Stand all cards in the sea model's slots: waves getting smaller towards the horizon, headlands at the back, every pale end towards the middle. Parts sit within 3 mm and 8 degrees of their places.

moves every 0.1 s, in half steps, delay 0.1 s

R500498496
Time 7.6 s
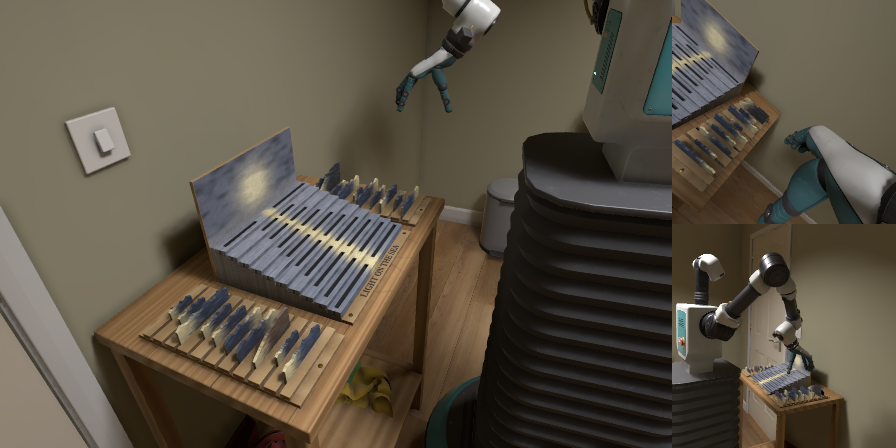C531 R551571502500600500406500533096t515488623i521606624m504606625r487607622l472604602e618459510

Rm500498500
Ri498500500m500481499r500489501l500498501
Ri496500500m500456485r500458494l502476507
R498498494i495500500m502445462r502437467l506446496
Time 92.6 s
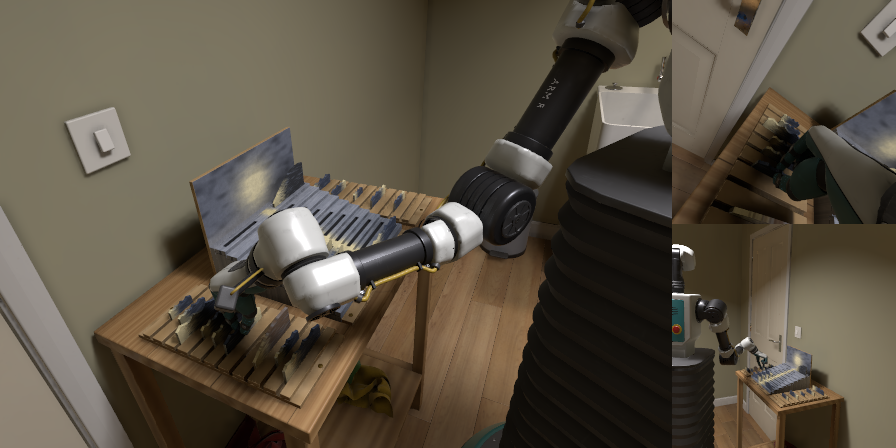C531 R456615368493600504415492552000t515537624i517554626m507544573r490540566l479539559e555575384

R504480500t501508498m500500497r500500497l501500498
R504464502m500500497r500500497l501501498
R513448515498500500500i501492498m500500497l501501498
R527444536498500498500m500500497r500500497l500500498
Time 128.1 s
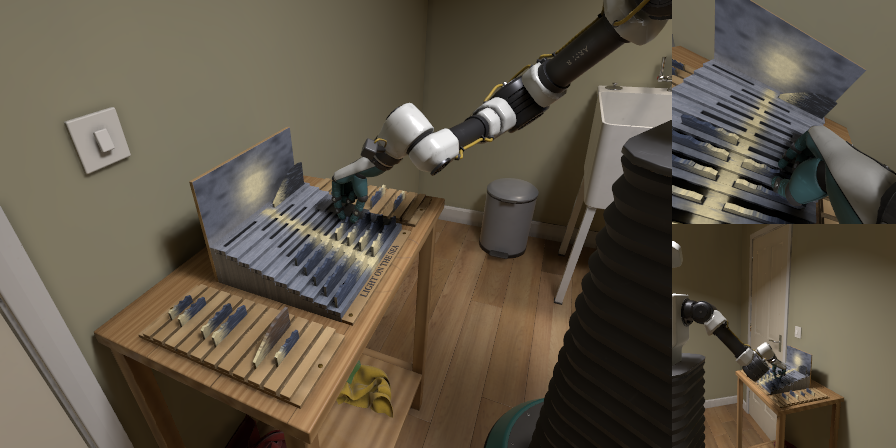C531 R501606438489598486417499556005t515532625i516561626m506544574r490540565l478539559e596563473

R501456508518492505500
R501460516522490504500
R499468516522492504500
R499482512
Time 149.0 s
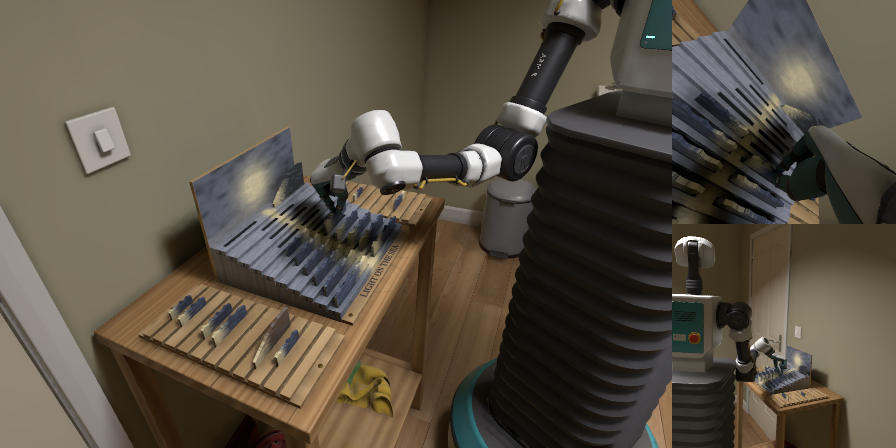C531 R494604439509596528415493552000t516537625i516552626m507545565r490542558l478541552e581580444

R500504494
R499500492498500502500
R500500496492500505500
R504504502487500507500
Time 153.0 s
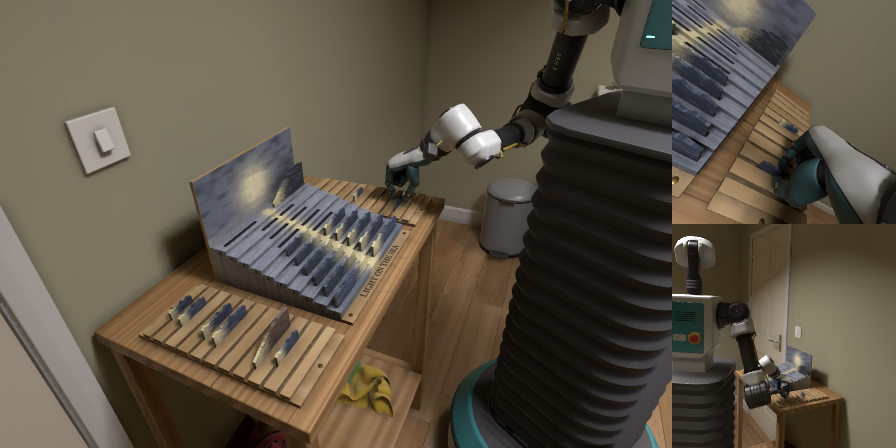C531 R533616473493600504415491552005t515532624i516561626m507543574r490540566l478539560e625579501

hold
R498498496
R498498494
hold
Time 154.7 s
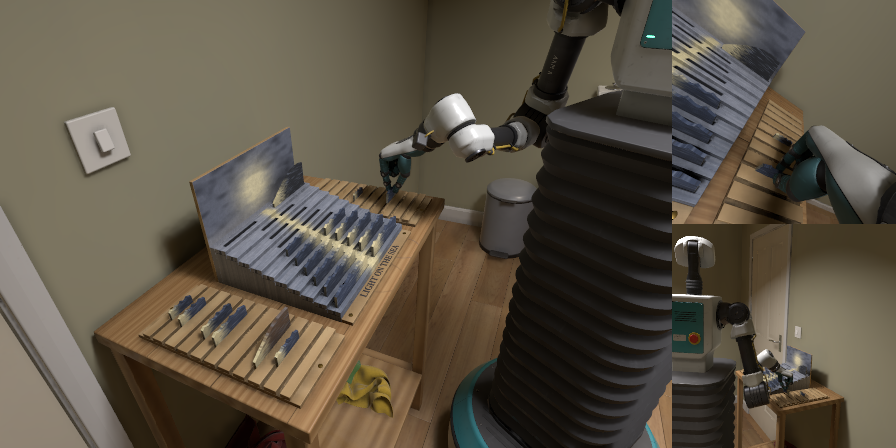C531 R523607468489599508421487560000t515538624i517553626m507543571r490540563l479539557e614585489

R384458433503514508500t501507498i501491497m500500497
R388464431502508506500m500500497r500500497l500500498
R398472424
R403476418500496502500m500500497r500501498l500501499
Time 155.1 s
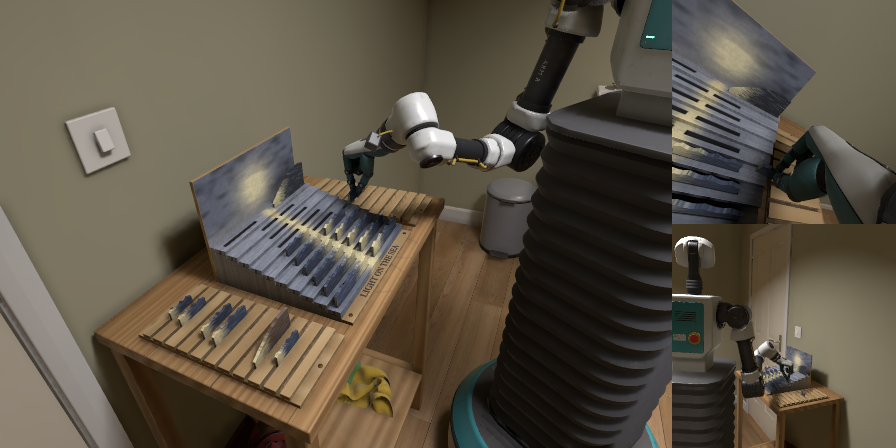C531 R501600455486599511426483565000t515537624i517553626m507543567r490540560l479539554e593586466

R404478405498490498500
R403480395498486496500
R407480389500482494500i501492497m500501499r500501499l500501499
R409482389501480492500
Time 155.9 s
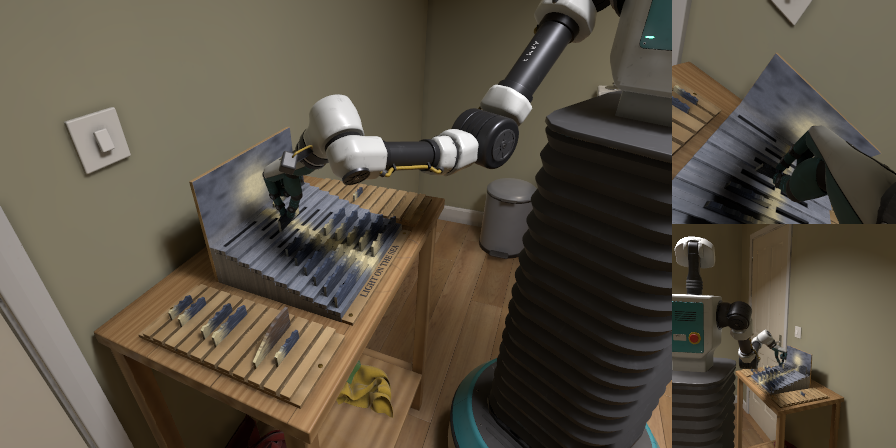C531 R470594421495599512415490552000t515537624i517553626m507544564r490542558l478541552e567568435

R502518500
R504504502500500500500
hold
hold
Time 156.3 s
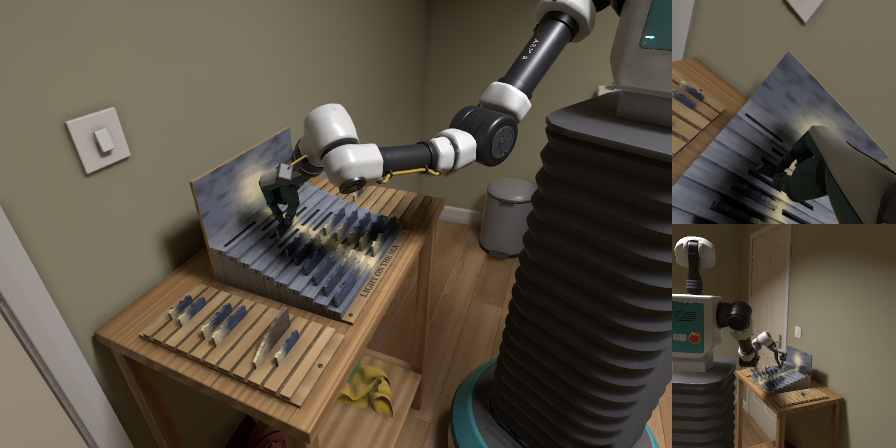C531 R470597420497599513414491551000t515537624i517553626m507544564r490542558l478541552e565566433

hold
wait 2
R506496502
hold
hold
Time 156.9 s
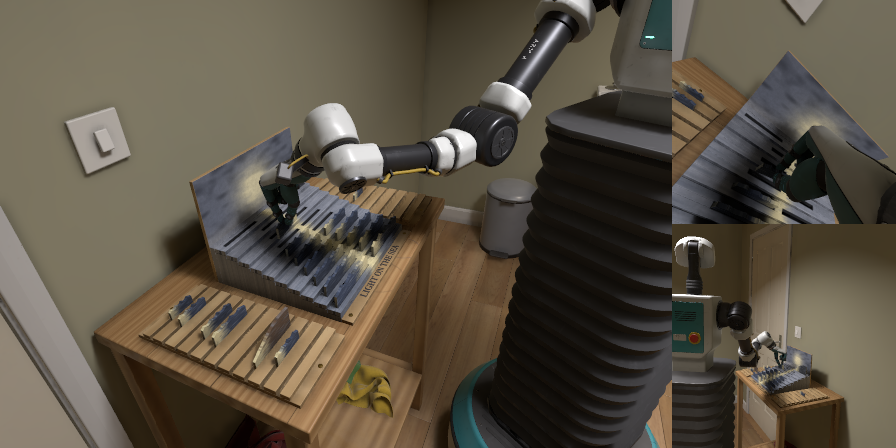C531 R470597420497599513414491551000t515537624i517553626m507544564r490542558l478541552e565566434

hold
R502508496505504494500
R500520494509506489500
R500522494509504491500
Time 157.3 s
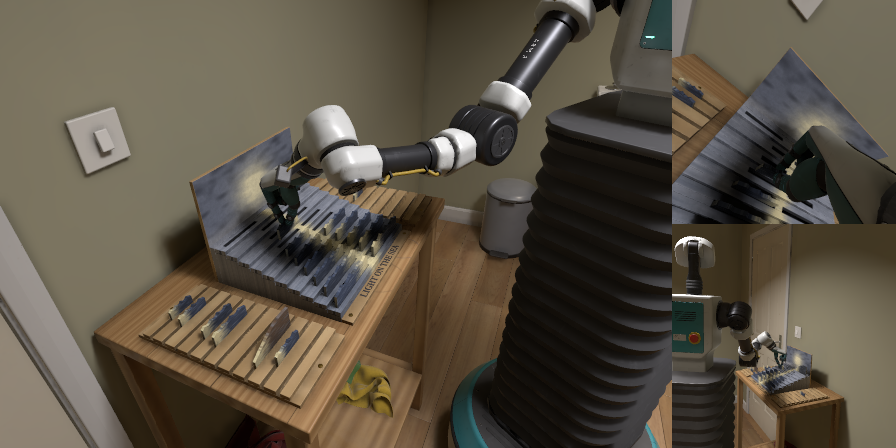C531 R470599420501599516415492553000t515537624i517553626m507544564r490542558l478541552e564564432

R500516498
R502508500
R502506500
R502504496498500500500
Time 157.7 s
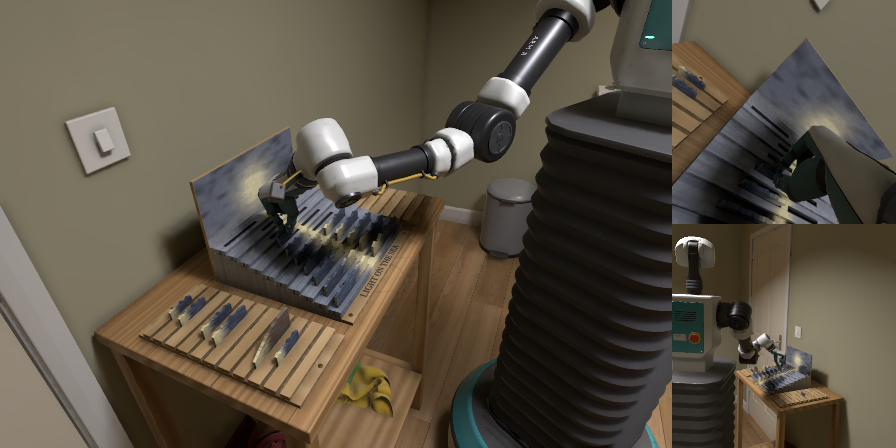C531 R470603420502598518415493553000t515537624i517553626m507544564r490542558l478541552e563563431

R499502492496500502500
R502500496490500505500
R504502502487500507500
R507502507483500509500
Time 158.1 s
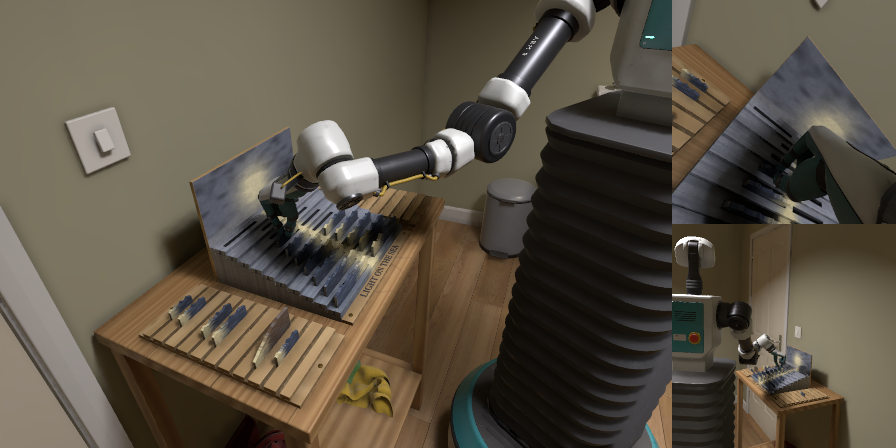C531 R469604419500599512416493553000t515537624i517553626m507544564r490542558l478541552e564565432

R507502507483500509500
hold
hold
hold
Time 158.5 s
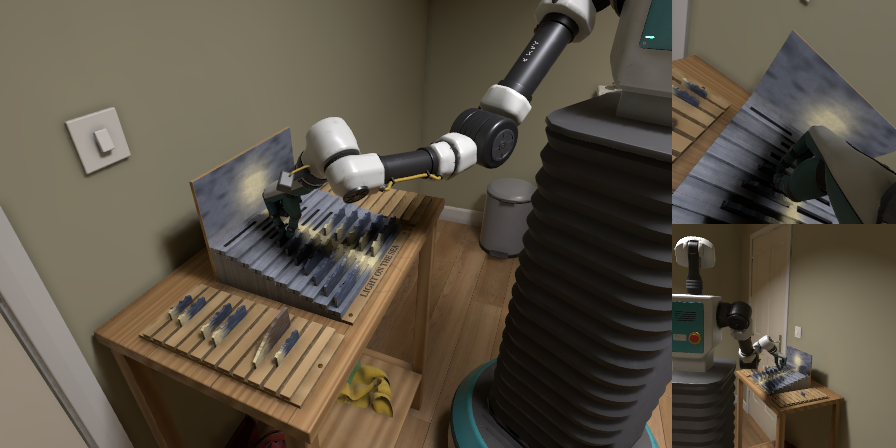C531 R470604420496600504416494554000t515537624i517553626m507544564r490542558l478541552e566568436

R504496500500500500500t501504499i500496499
Rt501500500i500499500
Rt500498500i500502500
Rt500496500i500504500
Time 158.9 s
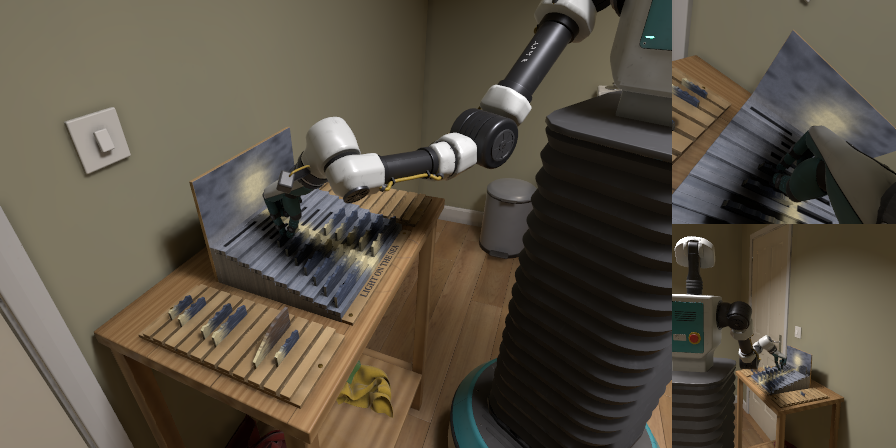C531 R470604420496600504416494554000t515536625i516554626m507544564r490542558l478541552e567568436

Rt500494500i499508499m500500502r500500502l500500502
Rm500499505r500500503l500499504
Rt500499500m500500504r500500504
Rr500500504l500500503
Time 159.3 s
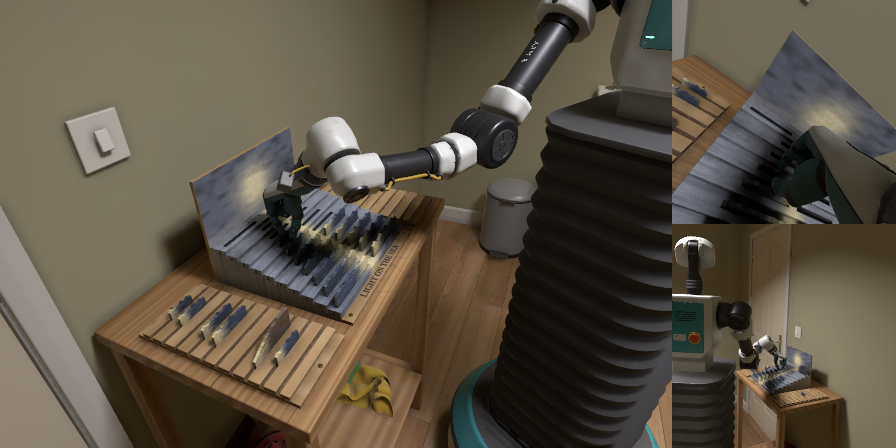C531 R470604420496600504416494554006t515531625i516561625m507544569r490542561l478540556e567568436

Rt500502500m500500502r500500502l500500502
R504494500r500500502
R504484498m500500502r500500502l500500501
R506468498i500500501m499500502l500500501
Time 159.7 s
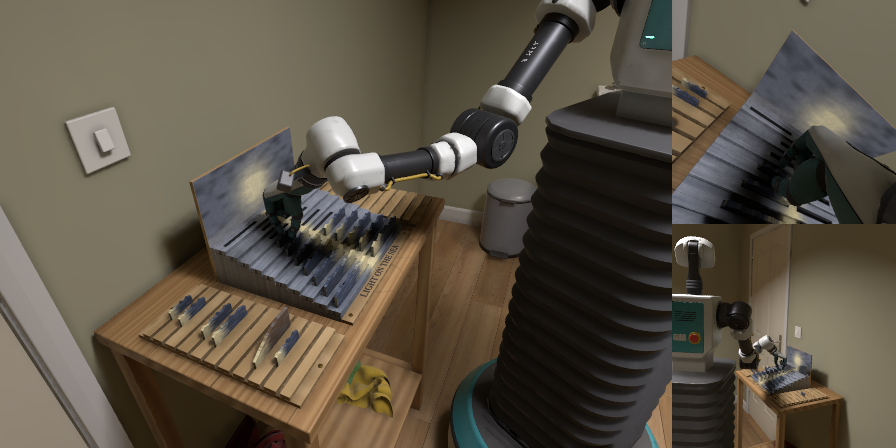C531 R470604420496600504416494554005t515533625i515562625m507544570r490541564l478540558e567568436

R509458493506494504500i500499500m499500502r500499501
R519456486512488505500m500500502r500499501
R523466484514486505500m500500502l501499501
Rm500500502
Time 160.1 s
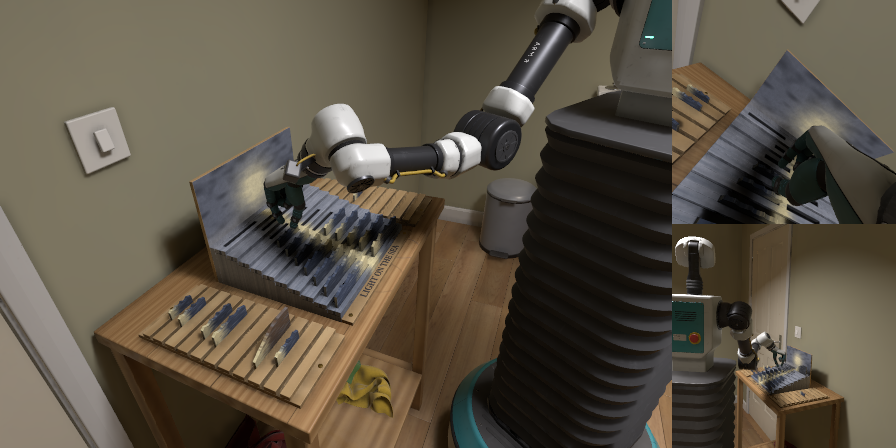C531 R472597418493599510413489548004t515533625i516561625m506544573r490540566l478540559e569569434

hold
hold
hold
hold
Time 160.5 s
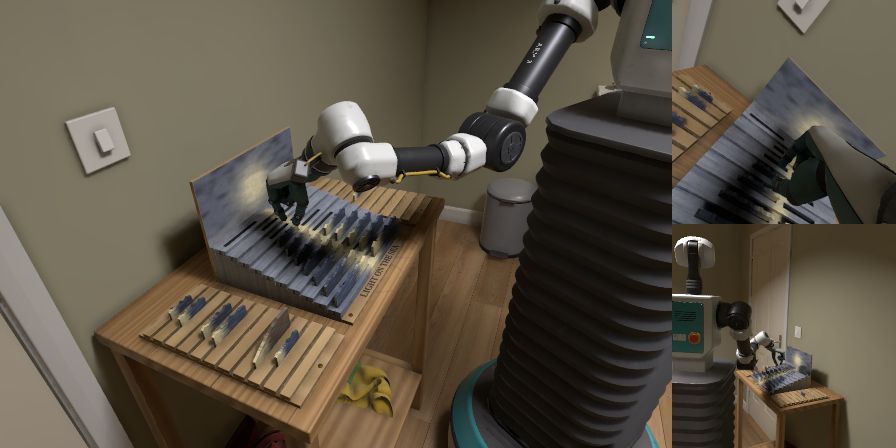C531 R473596418493599511412488547004t515533625i516561625m506544574r490540566l479539559e569569433

B501502499
B505506495
B510513490
R504496494502500502500 B516520485
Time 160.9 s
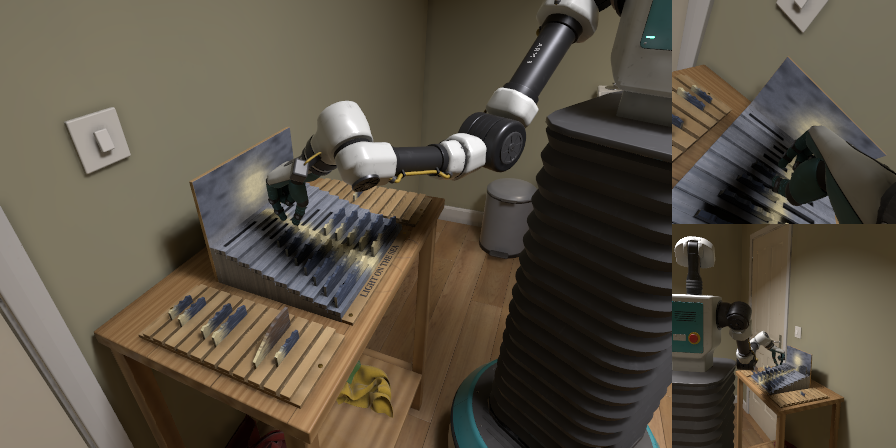C531 R472596418493599511413488548004t515533625i516561625m506544574r490540566l479539559e569569431

B520527480
B525533475
R500498498 B530539470
B535544467
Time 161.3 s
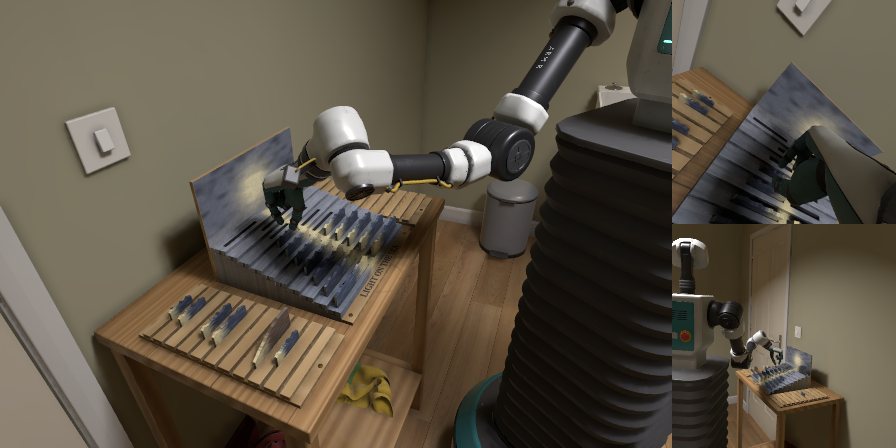C531 R472596413493599512416487553004t515533625i516561625m506544574r490540566l479539559e569569423

B539549463
B541551461
B543554458
B545556457
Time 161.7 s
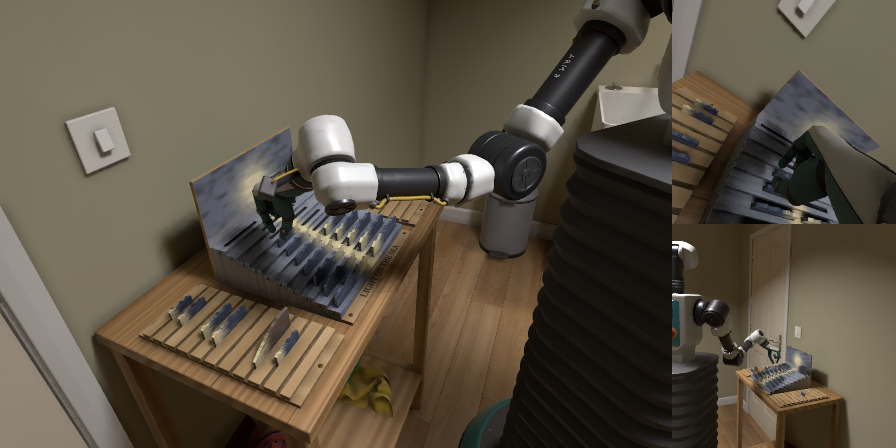C531 R467596404494599513423487563004t515533625i516561625m506544574r490540566l479539559e565569401

B546558455
B546557456
B546557455
B544555457
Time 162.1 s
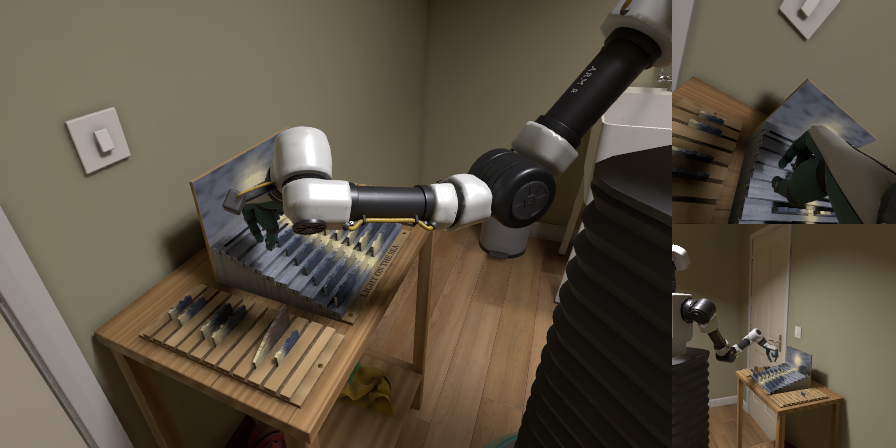C531 R462596397496599514432487572004t515533625i516561625m506544574r490540566l479539559e559569380

B542552459
B540550462
B537546465
B533542468
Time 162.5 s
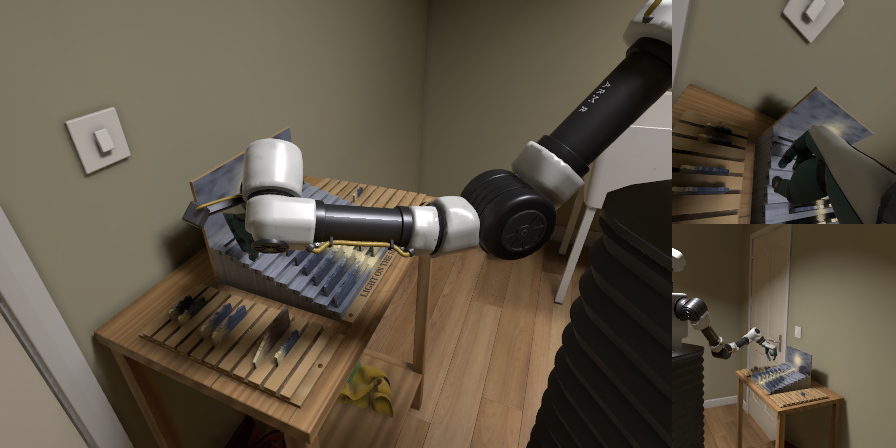C531 R457596390498599514441487580004t515533625i516561625m506544574r490540566l479539559e551569364

B528536472
B523530477
B519524482
B513517487
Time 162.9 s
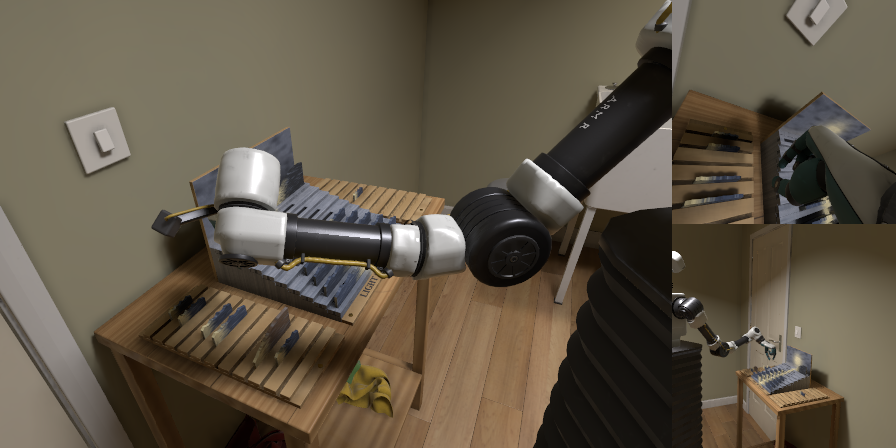C531 R453596387499599515447487584004t515533625i516561625m506544574r490540566l479539559e545570353

B508510492
hold
hold
hold
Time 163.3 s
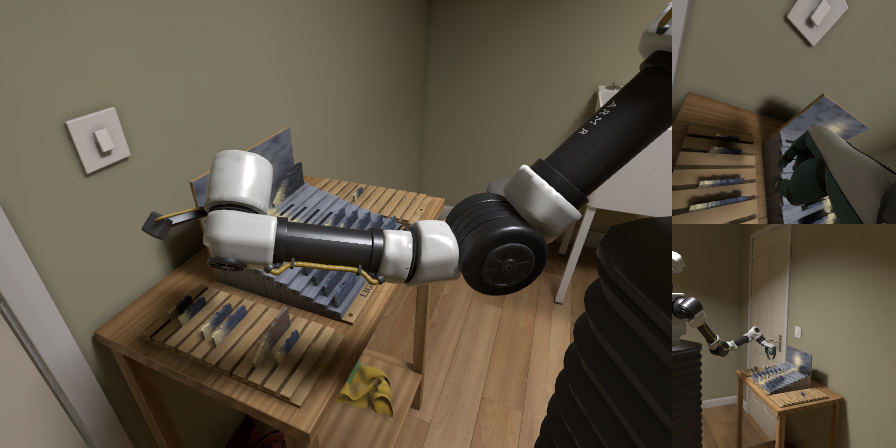C531 R452596386499599514448487584004t515533625i516561625m506544574r490540566l479539559e544570351

hold
hold
hold
hold
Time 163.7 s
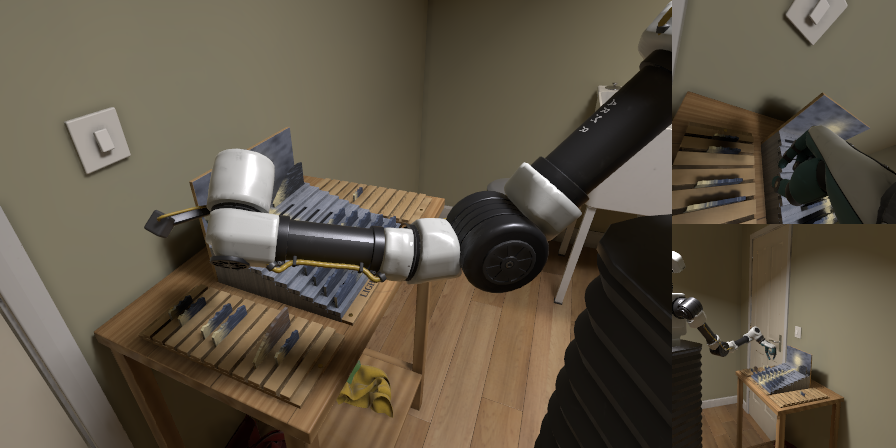C531 R452596386499599514448487584004t515533625i516561625m506544574r490540566l479539559e544569351

R502496500
hold
hold
hold
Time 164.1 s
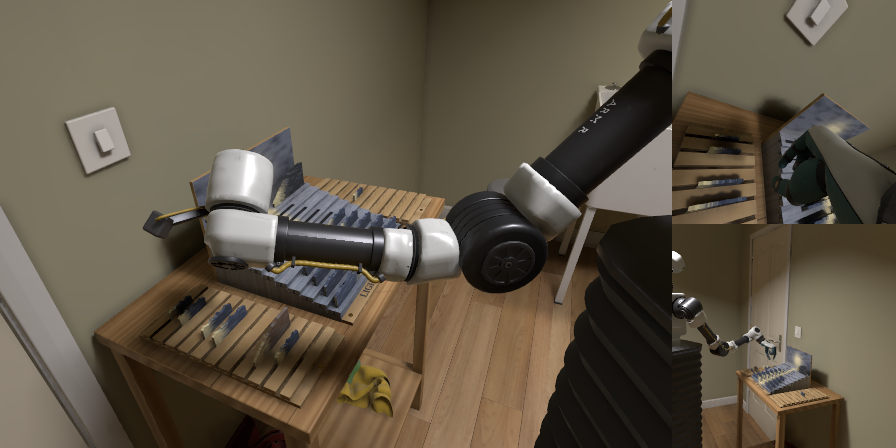C531 R452596387499599514448487584004t515533625i516561625m506544574r490540566l479539559e544569351

R500510480498486500500
R497526462494470500500
R497550442490450501500
R497562436488438503500
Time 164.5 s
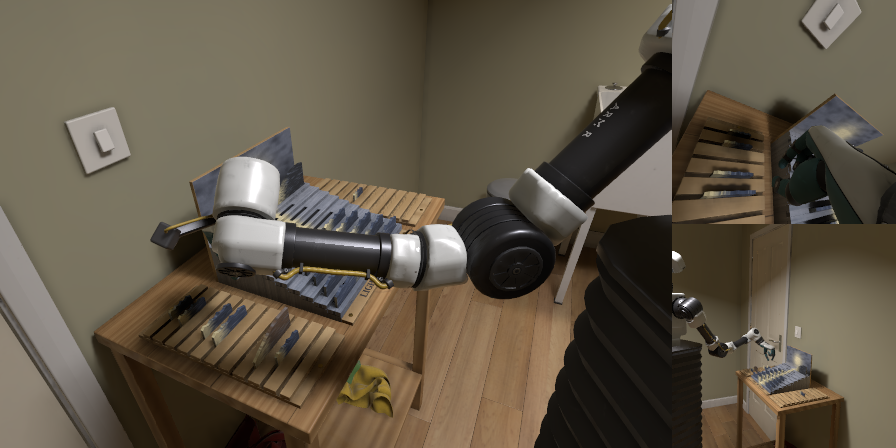C531 R451601381497599511434490574004t515533625i516561625m506544574r490540566l479539559e548572350

R500568448490444503500
R500558472494460504500
R501544490498480502500
R502534496
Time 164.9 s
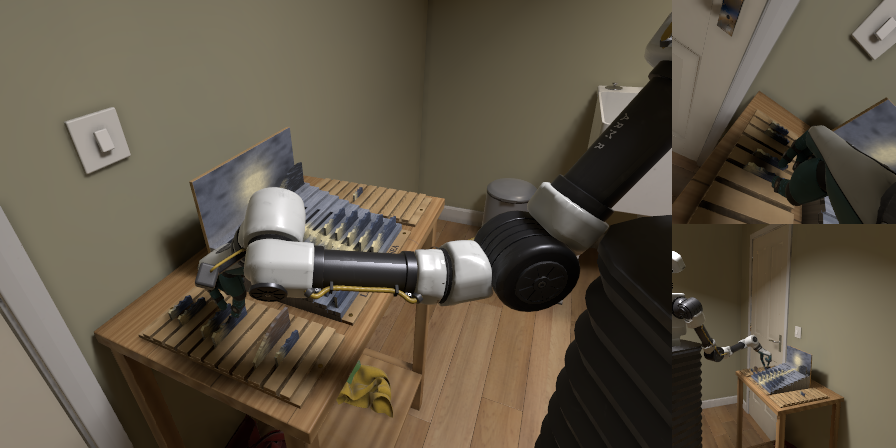C531 R451613374493600505415492552004t515533625i516561625m506544574r490540566l479539559e554577351

R502516498
hold
hold
hold
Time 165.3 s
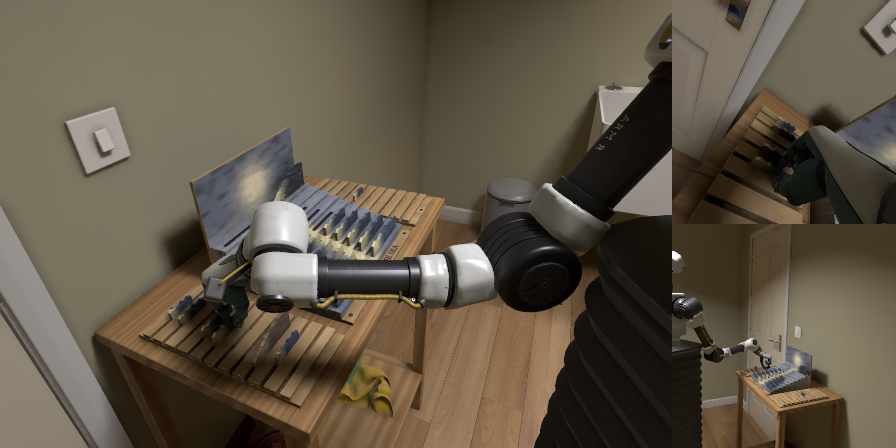C531 R451616373493600505415492552004t515533625i516561625m506544574r490540566l479539559e555577351

Rt500506500i500496500
hold
Rt500506500i500496500
Rt500505499i500496500
Rt500505499i501496500
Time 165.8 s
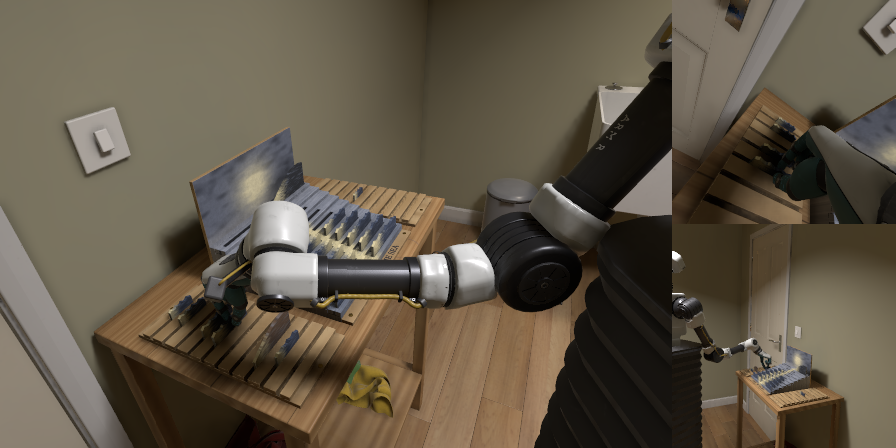C531 R451616373493600505415492552000t515538625i516557625m506544574r490540566l479539559e555577351

Rt500503499i500498499
Rt501507498i501494498m500500498r500500498l500500499
Rt501508497i501493497m500500497r500500497l500500497
R502488498m500500497l501500497
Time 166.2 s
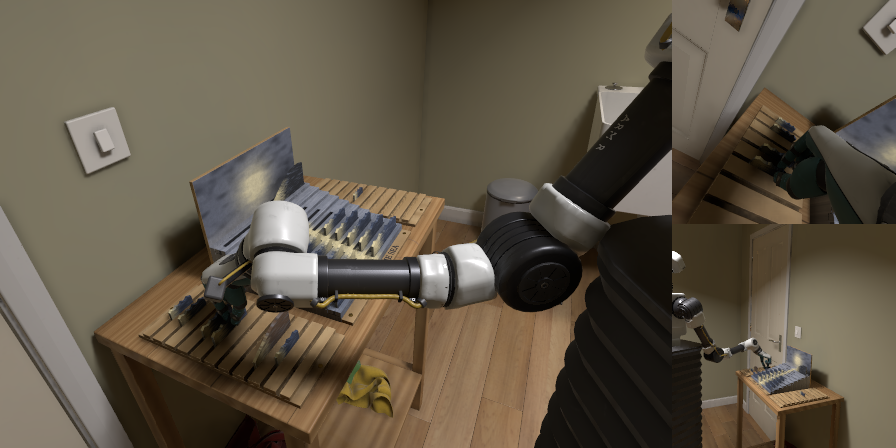C531 R451616373493600505415492552000t515540624i516556626m506544573r490540565l479539559e555577351

R502472498m500500497r500500497
R505452508498500502500m500500497r500500497l501501498
R514436523495498506500i501493498m500500497l500500498
R528432548495500508500t501507498m500500497r499500497l500500498
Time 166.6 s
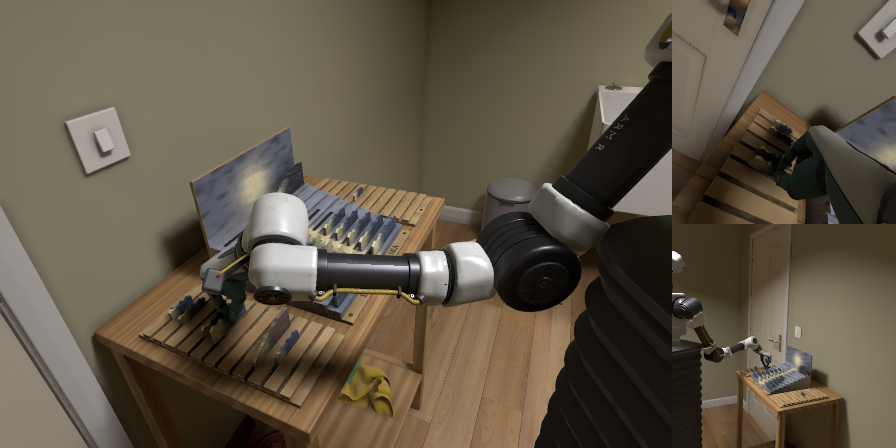C531 R451610374492600504415491552000t515540624i516556625m506544569r491540561l479540555e555577353

R542432575496502506500
R552442596498504504500m500500497r500501498l500501498
R557454606502504504500
R559468608504506502500
